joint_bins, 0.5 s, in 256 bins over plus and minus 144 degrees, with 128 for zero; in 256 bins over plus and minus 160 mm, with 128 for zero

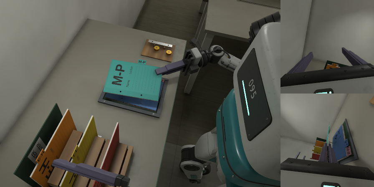R joints -43 0 34 132 -78 55 -1, 345 -256 90, 87 49 -10, 0 -19 -98, 4. L joints 4 23 12 142 -152 58 33, 523 277 297, 99 -16 -4, -12 -89 44, 128. Torso joints 378. Base. Camera 379 325 735, 3 -59 -81, -99 -14 6

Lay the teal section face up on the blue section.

126 121 126 127 130 127 123 1 128 128 128 128 128 128 128 255 128 128 128 128
